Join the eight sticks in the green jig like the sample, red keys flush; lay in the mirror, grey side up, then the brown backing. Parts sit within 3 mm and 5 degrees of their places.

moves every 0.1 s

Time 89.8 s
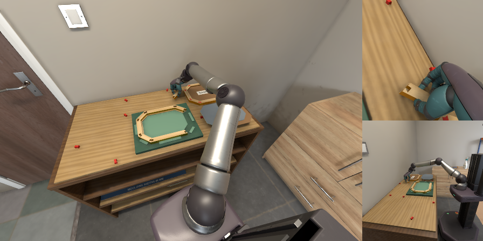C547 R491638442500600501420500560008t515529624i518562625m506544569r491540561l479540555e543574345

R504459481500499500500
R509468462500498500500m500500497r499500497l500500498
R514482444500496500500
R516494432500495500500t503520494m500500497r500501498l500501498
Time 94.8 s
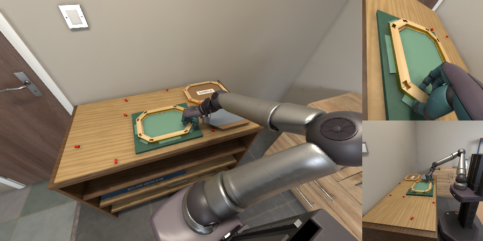C547 R510634367496600503408495538016t516525624i515567625m506545563r490543556l478541551e573550285

R503479500501504500500t499489500i500513499m500500506l500499503
R506487499500506500500i500509500r500498507l501498506e488488487
R506498495497507500500i500502500m500500506r500500504l501500503e464473491
R506500495497507500500m500499505r500500502l500500503e430457493
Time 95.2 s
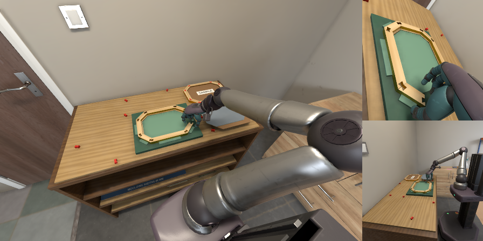C547 R512631366496600502410496544031t515515624i515579625m506545570r490541562l478540557e567546281

R507496499500509500500m500499505r500500502l500500502e413456493
R508491503503510500500r500500502e430470492
R509492503502510500500r500500502e456484492
R509494501501509500500r500500502l501500501e473492493
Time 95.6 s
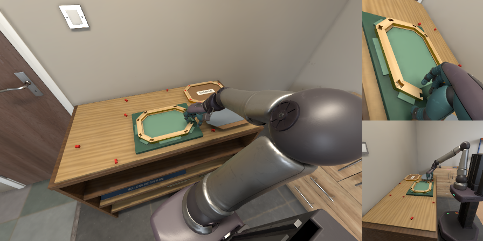C547 R515628367497600504416495554031t515515624i515579625m506543574r490541564l478540558e543533278

R509496499500509500500e476494493
R518497498499519500500r500499501e455491491
R531499497499534500500e432490491
R542500497499546500500l500499501e425493489
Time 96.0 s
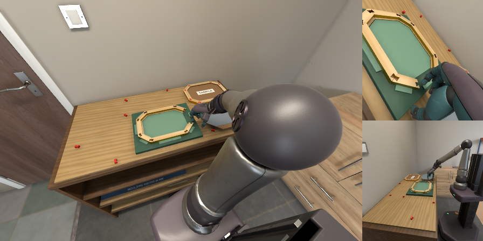C547 R522628366498600503435496576031t515515624i515579625m506543574r490540566l479540559e528530275

R546499496500551500500e438498488
R548499496499552500500e457501487
R548499496499552500500e473501487
R546499496499550500500e483501490
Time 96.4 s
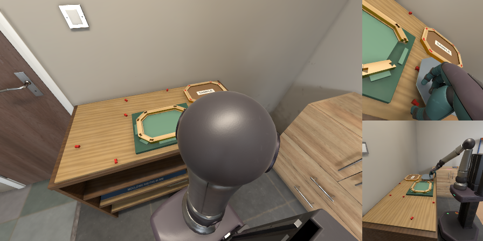C547 R539628365499600503493497600031t515515624i515579625m506543574r490540566l479539560e511530271

R542500497500546500500e487501496
R538500498500541499500
R533500498499535499500
R528500499499530500500
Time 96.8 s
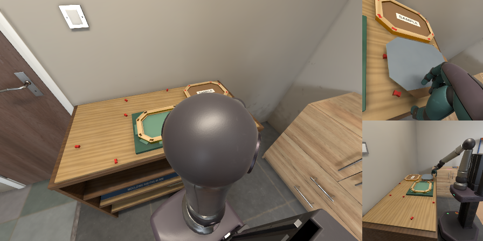C547 R552628364501600502540498591031t515515624i515579625m506543574r490540566l479539560e507530271

R525500498499527500500
R524500498500527500500
R525500498500528500500
R526499499500529501500
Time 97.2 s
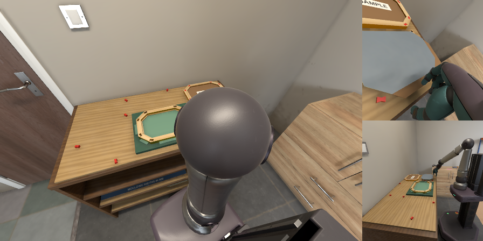C547 R561628363500600501568499573031t515515624i515579625m506543574r490540566l479539560e511530273

R528499499500530500500
R530498498500532500500e539500508
R532499498500533500500e537502513
R527503498500528500500e529503516
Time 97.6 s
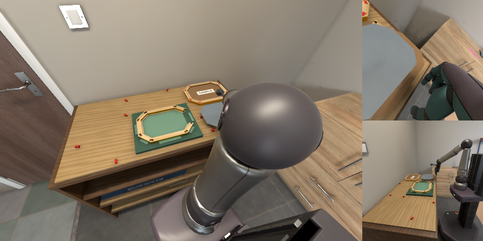C547 R571628363499600501590500543031t515515624i515579625m506543574r490540566l479539560e524530275

R518509499500520499500e523503516
R509510499500511499500
hold
R501503499
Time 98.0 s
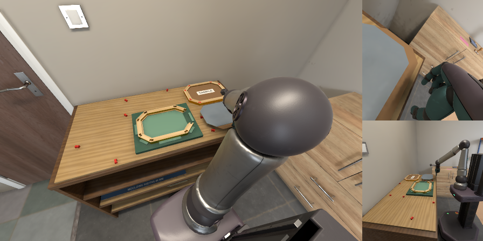C547 R574631363500600501595500530031t515515624i515579625m506543574r490540566l479539560e530531279

hold
hold
R500501500
R500505502
R499512504
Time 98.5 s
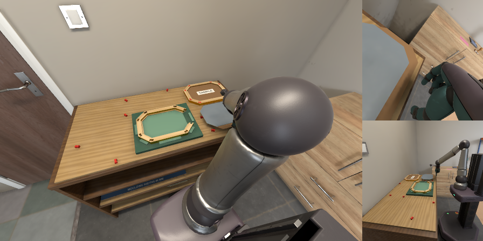C547 R574631363500600501595500530031t515515624i515579625m506543574r490540566l479539560e531531280

R498519506499499500500
R497524508
R497519510
R496512512
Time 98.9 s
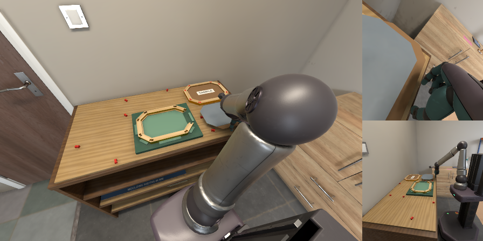C547 R574639365500600500595500531031t515515624i515579625m506543574r490540566l479539560e537532285

R496505513
R495502514
R494500519
R492500524t500500501
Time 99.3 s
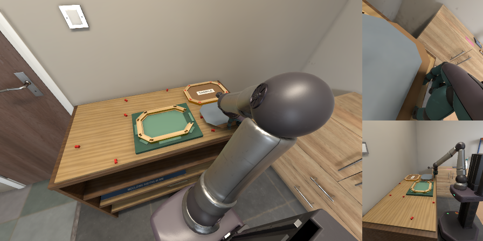C547 R572640371500600500595500531031t515515624i515579625m506543574r490540566l479539560e541534290

R490500530
R489500533i500499501e517512524
R489500535
R489500536t501501500
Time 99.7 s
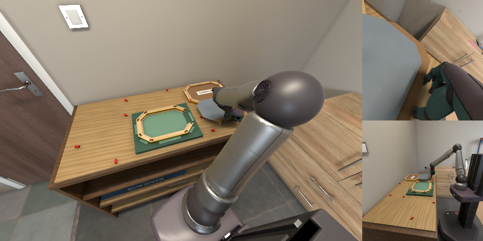C547 R568640382500600500595500531031t515515625i515579626m506543574r490540566l479539560e546538298

R488500536i500499500
R488500535
R490499531
R491499526i500501500e506512521
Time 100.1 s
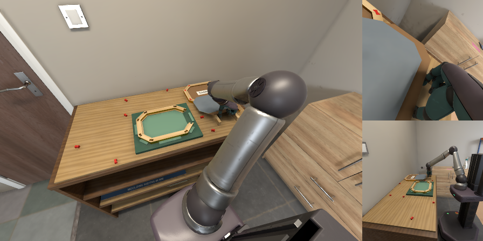C547 R564640394500600500595500531030t515515625i515578626m506543574r490540566l479539560e549543308

R494499519
R495500514
hold
Rt500500499
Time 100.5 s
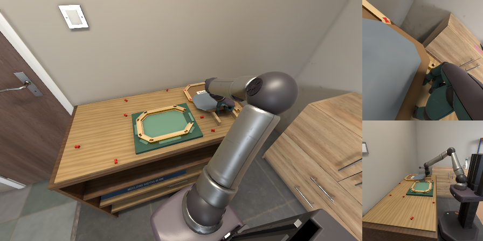C547 R563640400500600500595500531030t515516625i515578626m506543574r490540566l479539560e550546313

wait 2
Rt500499500i500500499
hold
R500498499
hold
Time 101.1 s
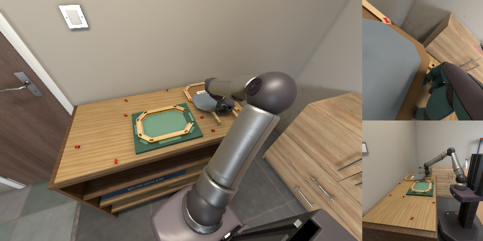C547 R562640400500600500595500531031t515515624i515578625m506543574r490540566l479539560e550546313

hold
hold
R498500503
R496500507
R495500512
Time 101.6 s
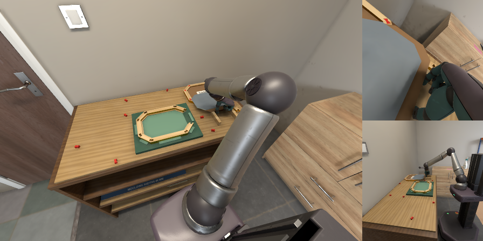C547 R562640401500600500595500531031t515515624i515578625m506543574r490540566l479539560e550546314

R494499516t500501501i500500501
R492500520
R491500523
R490500525t501500500e501514520
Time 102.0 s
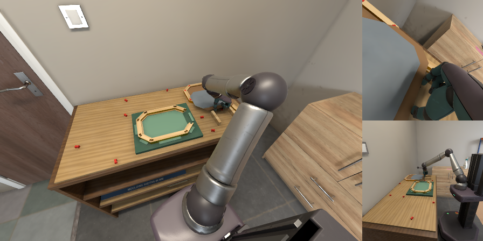C547 R559640408500600500595500531030t514515625i515579626m506543574r490540566l479539560e549549319

R490500525501500501500
R491500523
R493499519
R495499514i501499499
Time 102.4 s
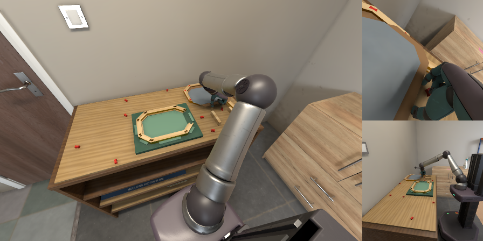C547 R556640417499600500595501531030t515515625i515579626m506543574r490540566l479539560e549554326

R496499509
R498499505
hold
hold
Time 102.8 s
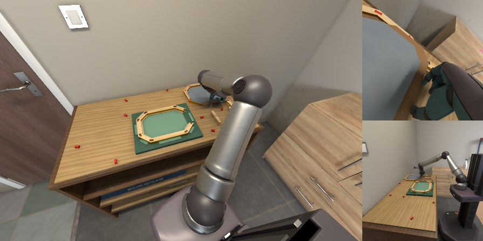C547 R555640419499600500595501531030t515515625i515578625m506543574r490540566l479539560e549556328

hold
R501498497t501505500i500496501
R501496495t500505500
R501488495t500505499
R502480496500499500500t500504499i500496499
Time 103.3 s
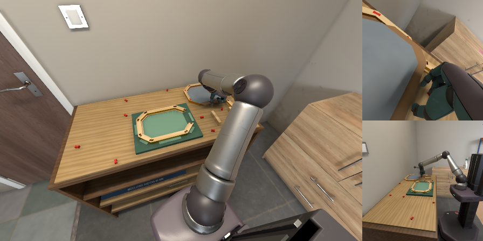C547 R556638418499600500595501531023t515520624i515574626m506543574r490540566l479539560e549555326

R510475494t501512498i501488498m500500498r500500498l500501498
R521476490500497500500t500502500i500495499m499500500r500501500l500500499e508491482
R536482485500496499500t501509498i501490498m500500498r500501498l500501498e514491477
R545491481500495499500t499495501i499505501m500500501r500500501l501500501e517492475
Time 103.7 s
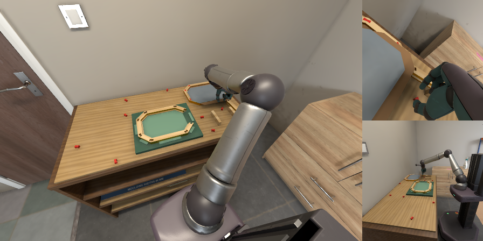C547 R564631415500600500594500534010t516528623i516564624m506543573r490541564l478539558e551551321

R545496481500496499500e516493477
R540498483500496500500
R530498487500497500500
R521498490500498500500
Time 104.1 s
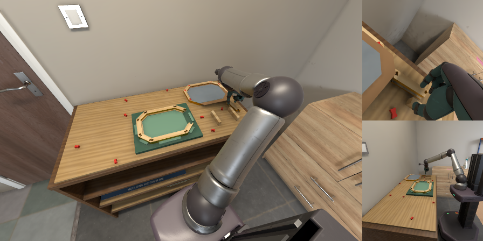C547 R577630410500600500592500539020t515522624i515571625m506543574r490540566l479539559e556549313

R511499494
R505500497
hold
hold
hold
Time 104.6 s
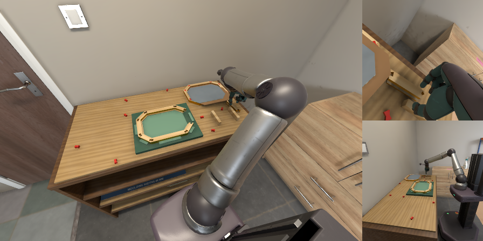C547 R580630409500600500592500539020t515522624i515571625m506543574r490540566l479539559e556549312

R501501503
R502504508
R503507514
R503509518
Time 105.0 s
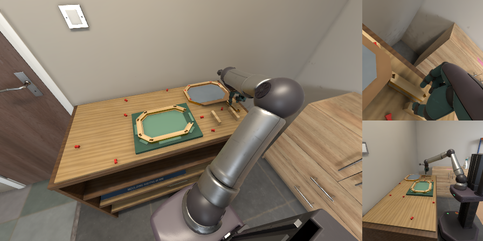C547 R580632412500600500592500539020t515522624i515571625m506543574r490540566l479539559e557551315

R504512520
R504515520
R503517514
R502517507
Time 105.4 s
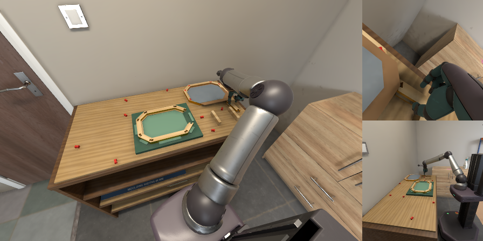C547 R582637419500600500592500539020t515522624i515571625m506543574r490540566l479539559e558556321

R500513502
R500509499e504505503
R500505499
R500502498
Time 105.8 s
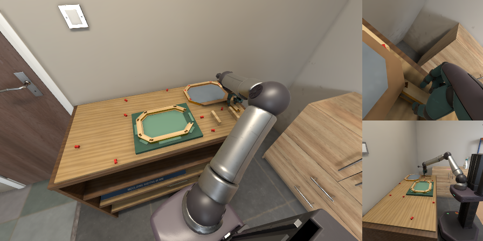C547 R582641419500600500592500539020t515522624i515571625m506543574r490540566l479539559e559558323

hold
hold
hold
Rt500506500i500495500
hold
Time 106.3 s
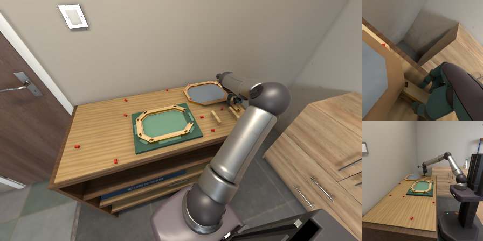C547 R582641419500600500592500539016t515525624i515569626m506543574r490540566l479539559e559558323

Ri500495500
Rt500505500i500495500
Rt500504500i500495500
Rt500502500i500497500
Rt501507498i501492498m500500499l500500499
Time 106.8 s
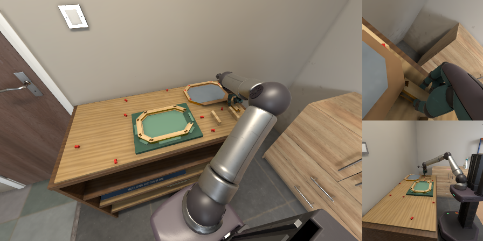C547 R582641419500600500592500539010t515529625i515565626m506543574r490540566l479539559e559558323

Rt501515495i502485494m500500497r500500497l500500497
Rt502521493i503479492
Rm500500497r500500497
R500498497t502521493m500500497r500500497l501501498
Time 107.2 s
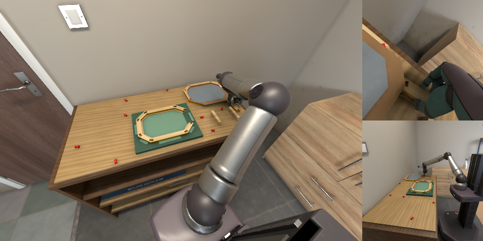C547 R582641419500600500592500539008t515530624i515563625m506544571r490540563l479539557e559558323

R501497493m500500497l501501498
R501490492m500500497r500500497l501501498
R500479494m500500497r500500497l500500498
R497466496
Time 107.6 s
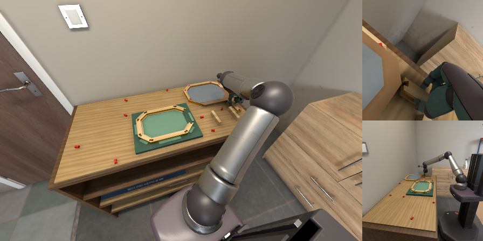C547 R582639417500600500592500539008t515530624i515563625m506544567r490540560l479540554e559556321

R493455496m500500497r500501497l500500498e493486487
R479457491e488482485
R458471483500501500500e482479485
R439488477500502500500m500501498r499501499l500501499e476478486
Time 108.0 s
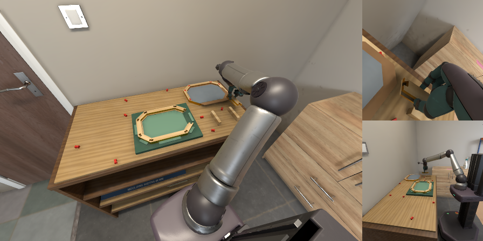C547 R576625415500600500592500538008t515530624i515563625m507544564r491541557l479540552e555550316

R431497474500502500500e474480488
R429501473500502500500e473483490
R430502472499503500500r500502499l500501499e474486492
R429503472e475489495
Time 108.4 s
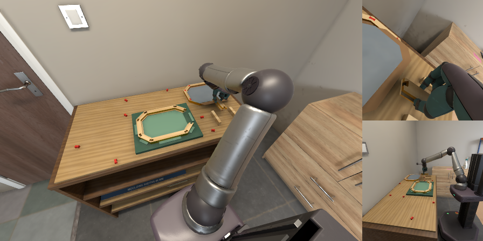C547 R551625406500600501593499536009t515530624i515563625m507545563r490542556l478541551e546543312

R429503472499502500500e477491498
R430502473500502500500e477493500
R430502473500503500500e478495503
R435502475e479497505
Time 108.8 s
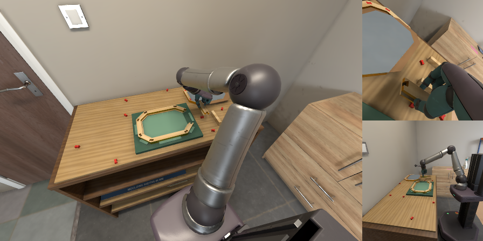C547 R526626397501600500594499533009t515530624i515563625m507545563r490543556l478542551e537541311

R443503478499502501500e482499507
R458506483e487502508
R475512490e493504510
R490514495e498504508
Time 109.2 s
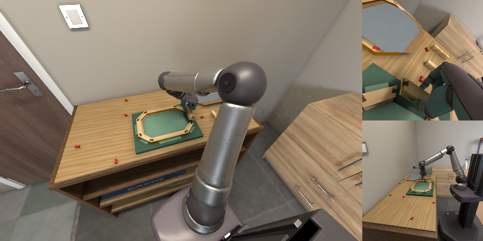C547 R510628390500600500595500531009t515530624i515563625m507545563r490543556l478542551e532541314

R497509498500500500500e500503506
hold
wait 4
R501500500
hold
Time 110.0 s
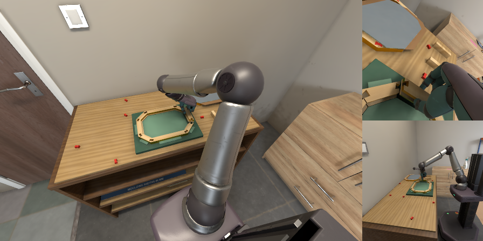C547 R509631390500600500595500531009t515530624i515563625m507545563r490543556l478542551e532542316

hold
R501499499
hold
R501499499
hold
R502500500
R504500500499500500500
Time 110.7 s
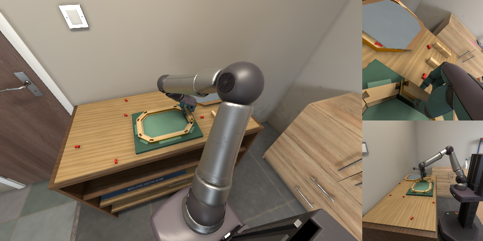C547 R509631390500600500595500531009t515530624i515563625m507545563r490543556l478542551e532542315

R504503500498500500500
R503507500
R500509499
R496508498
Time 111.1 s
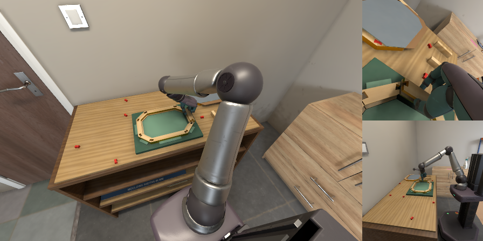C547 R510634390500600498595500531009t515530624i515563625m507545563r490543556l478542551e533542317

R495506497
R497504498
R499504499
R501504499
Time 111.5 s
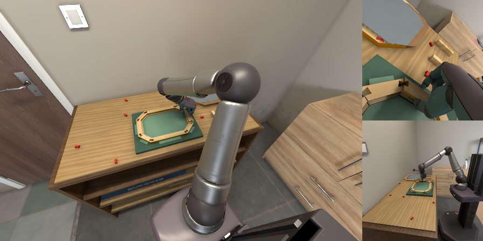C547 R509635390500600498595500531009t515530624i515563625m507545563r490543556l478542551e532543318

R501504499
R501503499
R501502500
hold
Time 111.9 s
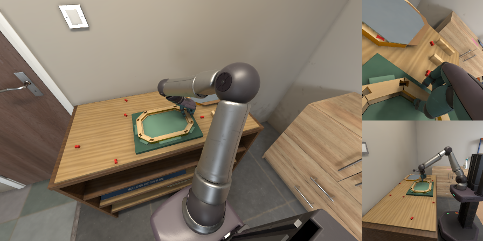C547 R509637390500600498595500531009t515530624i515563625m507545563r490543556l478542551e532543319

hold
R501500499
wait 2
Rt501511497i502490497
R501499499t499500500i500500501
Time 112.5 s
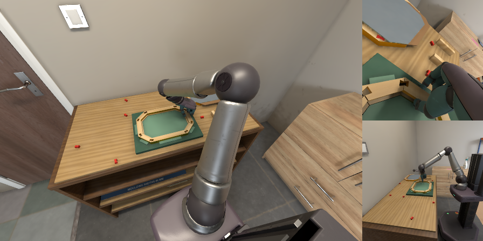C547 R509637390500600498595500531009t515529624i515563625m507545563r490543556l478542551e532543319

R501498499t500498500i500502500
R500496499t500496500i500504500
R500488500i500504499
R503479500500501500500
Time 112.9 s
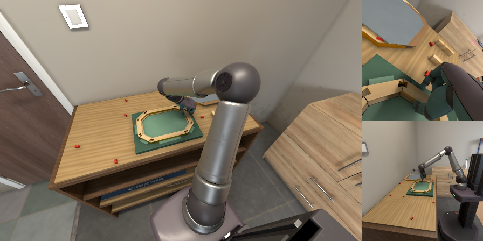C547 R509634390500600498595500531015t515525624i515567625m507545563r490543556l478542551e532543318

R515475504500506500500t500498500m500499504r500499502l500499501e504496492
R531478509500512500500m500499506r500498506l501498505e508500497
R547486515501519500500i500501501m500500506r500499504l500498504e512505504
R557494518501523500500m500500506r500497504l501498504e514509510
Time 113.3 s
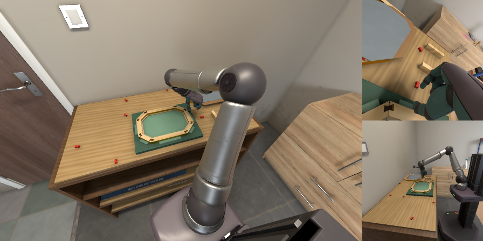C547 R520628394500600498599500516017t515524624i515569625m507544569r490542560l478540555e534542316

R563499520501525500500m500500502r500498504l500499504e515513515
R564501520501525500500m500500502e516516518
R565502520501525500500m500500502e516519520
R563502519501525499500r500500502l501500502e516521522
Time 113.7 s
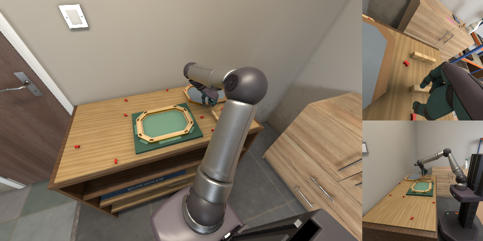C547 R542628401499600499599501485017t515524624i515570626m507544572r490539564l478539558e540548322

R557502517501522499500m500500502e514521522
R547502514501518499500m500500502r500501501e512520519
R531507509501512500500r500501501
R516511504500507500500
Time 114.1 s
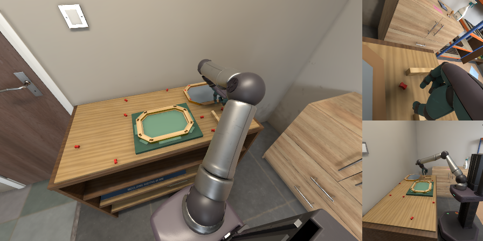C547 R558630406499600500594501465017t515524624i515570626m507543574r490540566l479539560e544554328

R506510501
hold
hold
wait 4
R499499498
